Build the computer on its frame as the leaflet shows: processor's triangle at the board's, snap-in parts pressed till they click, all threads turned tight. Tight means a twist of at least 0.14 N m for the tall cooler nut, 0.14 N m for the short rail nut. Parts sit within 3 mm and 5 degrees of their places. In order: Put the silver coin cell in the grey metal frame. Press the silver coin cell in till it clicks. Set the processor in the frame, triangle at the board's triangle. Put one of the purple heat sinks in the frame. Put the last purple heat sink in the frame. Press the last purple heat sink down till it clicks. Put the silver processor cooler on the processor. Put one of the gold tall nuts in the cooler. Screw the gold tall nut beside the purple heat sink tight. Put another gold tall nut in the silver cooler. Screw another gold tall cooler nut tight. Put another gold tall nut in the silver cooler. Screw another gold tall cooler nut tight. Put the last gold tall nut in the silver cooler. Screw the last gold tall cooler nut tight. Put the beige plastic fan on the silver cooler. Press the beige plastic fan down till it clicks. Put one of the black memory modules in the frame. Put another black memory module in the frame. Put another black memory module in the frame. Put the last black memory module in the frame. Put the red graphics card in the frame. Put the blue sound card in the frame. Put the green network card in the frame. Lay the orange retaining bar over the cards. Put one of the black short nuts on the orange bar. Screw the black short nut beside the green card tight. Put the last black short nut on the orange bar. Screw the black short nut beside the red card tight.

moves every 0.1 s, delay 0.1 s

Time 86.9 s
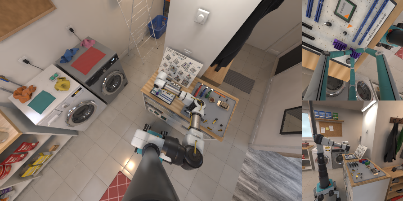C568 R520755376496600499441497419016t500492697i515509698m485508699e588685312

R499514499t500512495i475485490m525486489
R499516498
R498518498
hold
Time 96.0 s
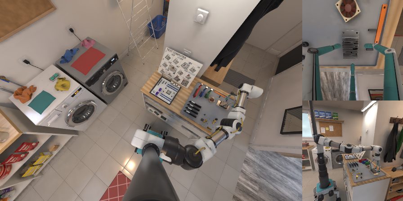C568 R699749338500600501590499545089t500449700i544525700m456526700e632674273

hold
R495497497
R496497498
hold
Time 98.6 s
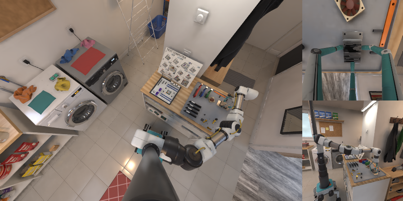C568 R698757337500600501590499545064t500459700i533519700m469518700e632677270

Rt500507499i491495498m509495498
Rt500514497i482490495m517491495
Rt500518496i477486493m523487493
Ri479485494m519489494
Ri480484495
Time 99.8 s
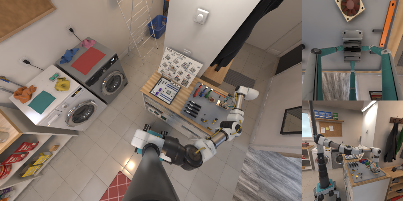C568 R697755337500600501589500545056t500461699i531519699m475514698e632677269

R489444499
R472446505t500517497i478483494m514491496
R453456509e509495482
R437473514e506503483
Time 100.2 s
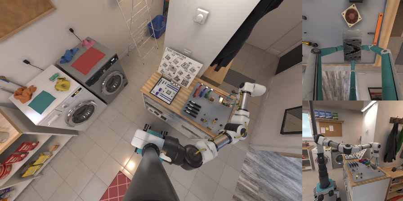C568 R692738339501600501590499545056t500462699i532518700m476515699e635673264

R430485516e503507487
R426494518e499511494
R425498518t500516497i479482493e497512500
R425499518e495512505
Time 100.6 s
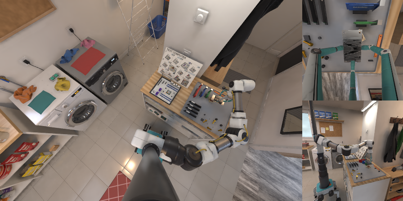C568 R669733345501600501590498545056t500461699i532518700m476515699e637675258

R426499518e493513510
R426499518e492512514
R426499518499500500500e490511518
R426499518e491503521
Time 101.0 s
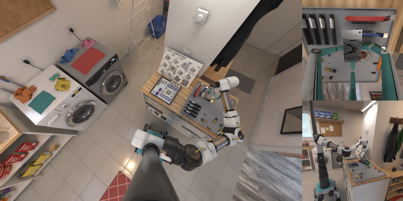C568 R644734352501600501590499544056t500461699i532518700m476515699e635679260

R427499518m513490496e491500522
R427498518e490497524
R426499517e489495526
R426498518e486496529
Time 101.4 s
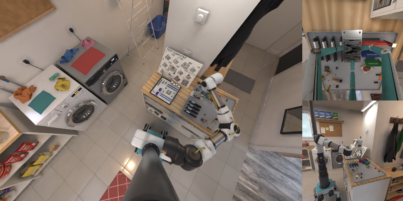C568 R619734358502600500590498544056t500461699i532518699m476514699e632680268

R426499518t501517497m512492496e485492532
R426499518e481494534
R427499518500501500500e477498535
R426499517e475494537
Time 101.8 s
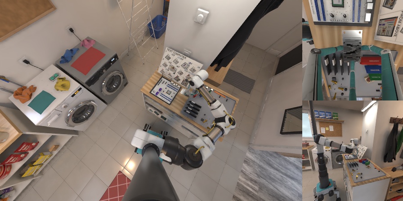C568 R593735365502600500590499544056t500461699i532518699m476514699e627678280

R427499517e473492537
R428500517e469494537
R431502516e465500536
R440507515t501517497i480482493m511492497
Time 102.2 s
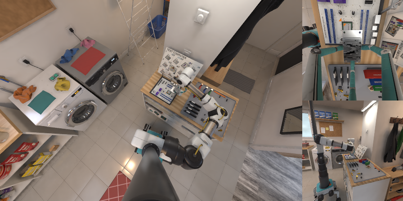C568 R569735371502600499590498544056t500461699i532518699m476514699e617676294

R452513512
R471519507
R486521502
R497515499
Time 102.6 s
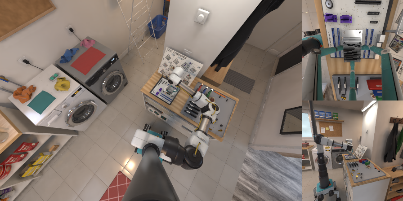C568 R554741375502600499590498544056t500461699i532518699m475514699e607678302

hold
Rt501517497i481482494m510493497
hold
hold
hold
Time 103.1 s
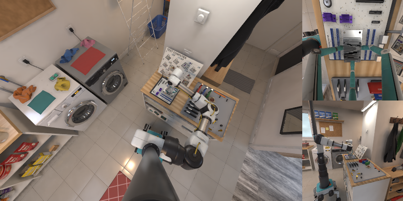C568 R554744375502600500590499544056t500461699i532518699m475514699e607681302

hold
R500499500
hold
R500499500
Rt501517497i481481493m509493497
R499498500
hold
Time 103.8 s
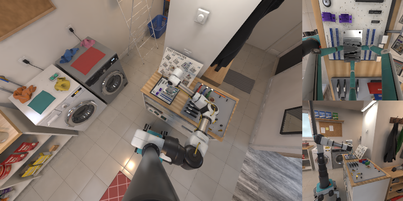C568 R554744376502600500590499544056t500461699i532518699m475514699e607681302

hold
R498498500500501499500
R497499500499502498500
R497501500499503498500
R498503500
R499505499
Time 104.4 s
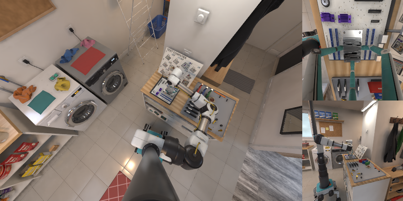C568 R554744376503600499591498542056t500461699i532518699m475514699e605681303

R499505499
R499505499
R498504500
R498504499
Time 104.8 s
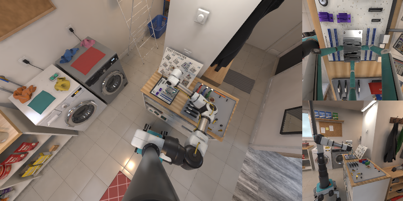C568 R554747376503600499591497541056t500461699i532518699m475514699e605682302

R499504499
R499505499
R499505499
hold
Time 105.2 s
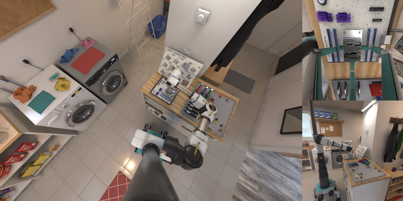C568 R554749376504600499591497541056t500461699i532518699m475514699e605683302

hold
hold
R499500500t501515498i482484495m508494498
Rt500507499i492492498m504497499
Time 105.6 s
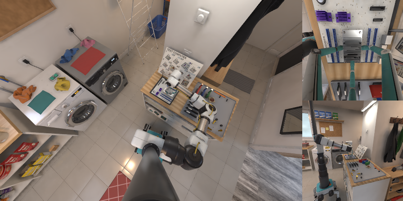C568 R554750376503600499591497541056t500461699i532518699m475514699e605684302

Rt500499500i501500500m500501500
R498498499m499501500
Rt500499500i501501500m499501500
Rt500498500i502501500m498501500
Rt500496500i503501500m497502500
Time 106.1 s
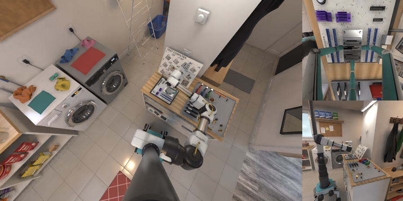C568 R554750376503600499591497541061t500459699i533520699m473515699e605684302

Rt500491500i508504500m487508500
Rt500493500m487508500
Rt500498500
hold
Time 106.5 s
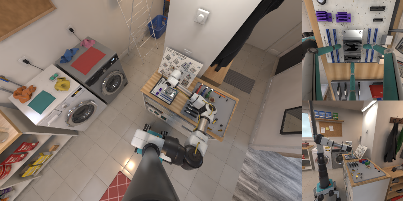C568 R554750376503600499591497541082t500450699i541523699m460523699e605684302

hold
R499486499m499501500
R502474497t500503500i497499500m503499500e507486500
R515467486501503500500t500508500i493496500m508496500
R530472472500507500500t500512500i490494500m510494500
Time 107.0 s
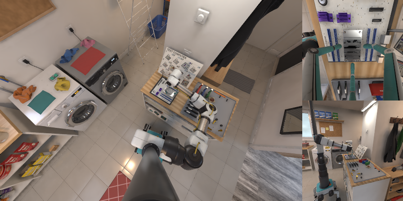C568 R554746376503600499591497541082t500452699i541523699m459524699e606682302

R545482458500510500500t500512500i490494500m510494500
R554491451500512500500t500512500i490494500m510494500
R557497448500513500500t500511500i490494500m510494500
R557499448500514501500t500501500i499500500m501500500e545496439
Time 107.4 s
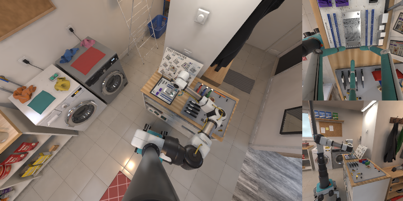C568 R568739364503600500595497532052t500468699i528516699m472516699e619680290

R557500448500514501500t500505499i493496498m506496498
R557499448500513500500t500502500i498499500m501499500
R557500448500513500500t500504501i497498501m503498501
R557499448500513500500t500503501i498499501m502499501
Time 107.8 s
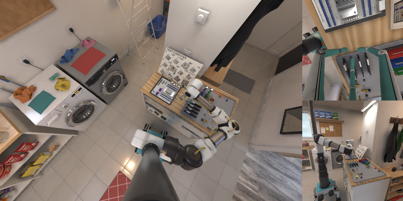C568 R588739346502600500599498515036t500475699i521512698m479512698e634678268

R557500448500513500500t500505499i493496499m506496499
R557499448500513500500t500501500i498499500m501499500
R557499448500513500500
R557499448499514500500
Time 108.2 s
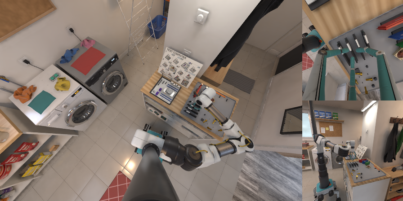C568 R608740328502600501600498500027t500479699i517510699m483510699e642674243

R557499448499514501500i501501500
R557499448500513501500
R557499448500513500500
R557499448500513500500
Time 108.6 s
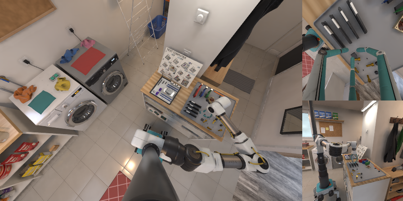C568 R628740309501600500599499483031t500478700i519511699m481511699e643664219

R557499448500513500500
R557499448500513500500
R556500448500514500500
R554502450500514500500e487477466
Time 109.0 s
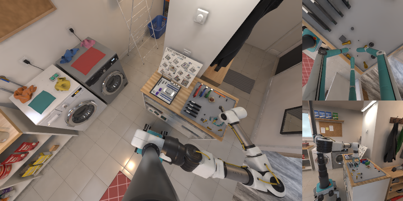C568 R648740291500600500595500468031t500478700i519511699m481511699e640652201

R547507457501511500500e490485477
R538513466501508500500e493494484
R523519479e498499496
R510522490
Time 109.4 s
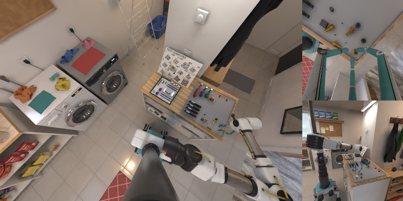C568 R666743276500600501589501455031t500478700i519511699m481511699e636646191

R501516497
hold
hold
hold
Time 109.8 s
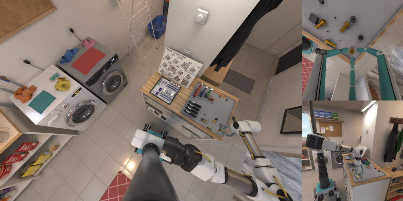C568 R669749273500600501588501453031t500478700i519511699m481511699e635646191

hold
R498505500
R497511500
R497514501
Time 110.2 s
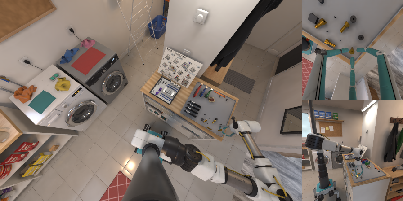C568 R668750274500600501588501453031t500478700i519511699m481511699e636646192

R498512500
R498506500
R498502500
hold
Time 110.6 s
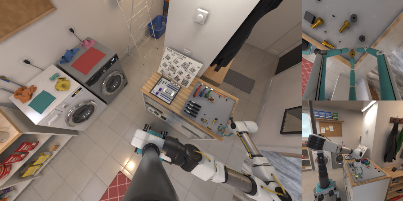C568 R668754274500600501588501453031t500478700i519511699m481511699e636647193

Rt500503500i498499500m502499500
Rt500505500i496497500m504498500
Rt500505500
Rt500505500i496498500m504498500
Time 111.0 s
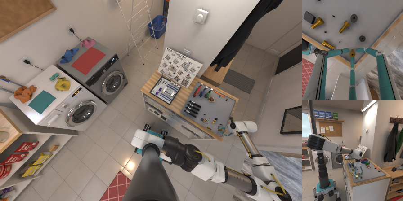C568 R668754274500600501588501453024t500482700i516509699m484509699e636648193

Rt500505500i496498500m504498500
Rt500505500i496498500m504498500
Rt500501500i500499500m500501500
Rt500505498i494496498m506496498
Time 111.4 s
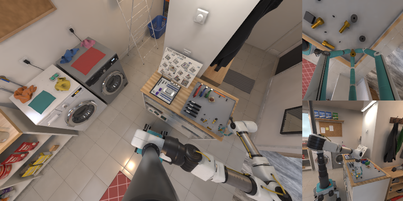C568 R668754274500600501588501453017t500487700i513508700m486508700e636648193

Rt500510496i487492495m513492495
Rt500514494i482490492m518489492
Rt500513495m517490493
Rt500512496
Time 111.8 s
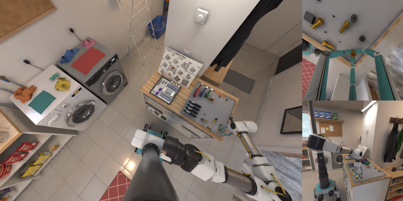C568 R668754274500600501588501453013t500489698i512507699m488507699e636647193

Rt500511496
hold
hold
R499486499
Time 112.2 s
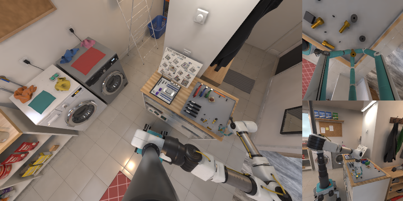C568 R668754274500600501588501453013t500488698i512507699m488507699e636648193

R497472500
R492458505m518492493
R483453511499495500500
R474461519499478500500
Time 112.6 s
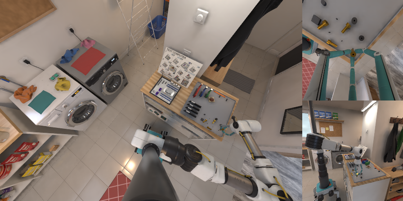C568 R667745275500600501589500453013t500489698i512508699m488507699e635646191

R466474526499458499500
R458486533499444499500
R452493537499439499500
R448495540499438500500
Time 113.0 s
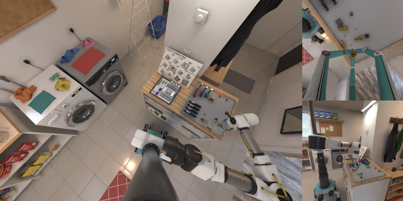C568 R655736285501600500600499501013t500489698i512508699m488507699e637647194

R446496542499438500500
R445496542499438500500
R444496542499438500500
R444497542499439500500e508524547
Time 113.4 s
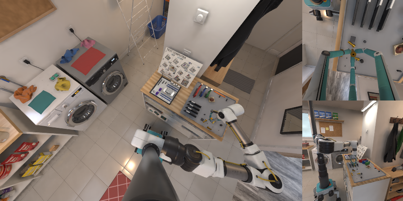C568 R637735299501600500572499570013t500489698i512508699m488507699e641656206

R445497543499439500500
R445496543499438500500t500510497i483489492m518493493
R445496542499438500500
R445496542499438500500
